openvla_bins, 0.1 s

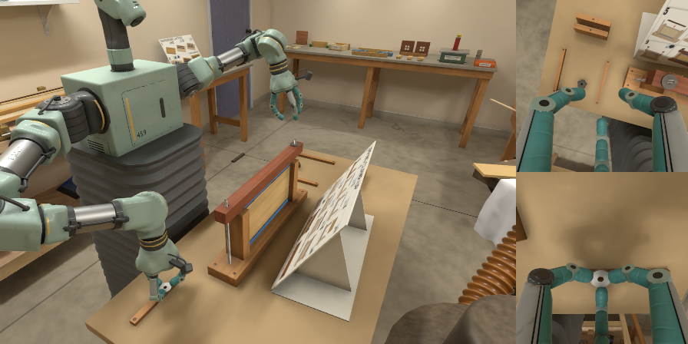R -230 285 780, 0 87 50, -87 25 -43, 23, tips 0 -22 132, 16 9 133, -16 8 133. L 118 -203 1118, 30 85 43, 24 37 -90, 57, tips 0 36 147, 32 -18 147, -31 -18 147. Base. Camera 651, 0 -87 -50

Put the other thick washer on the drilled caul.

128 125 126 128 128 128 15 128 128 128 128 128 128 128 128 128 128 128 128 128 128 128 101 128 128 128 128 128 128 128 128 128 128 128 128
